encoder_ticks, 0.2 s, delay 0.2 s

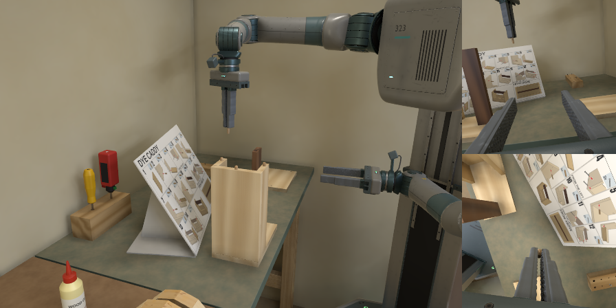R joints 98 64 -103 120 89 -83 37, 504 -359 298, 0 -1 -100, 32 -95 1, 6. L joints 22 12 -119 110 -77 -71 -88, 235 -185 136, 67 -74 -1, -74 -67 0, 76. Torso joints 865. Base. Camera 1007 618 538, -44 -85 -30, -89 46 0
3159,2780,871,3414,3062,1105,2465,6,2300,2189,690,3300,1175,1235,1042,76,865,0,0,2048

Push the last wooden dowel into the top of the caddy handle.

3196,2596,906,3438,3126,1087,2492,0,2301,2189,690,3302,1176,1235,1039,76,863,0,0,2048
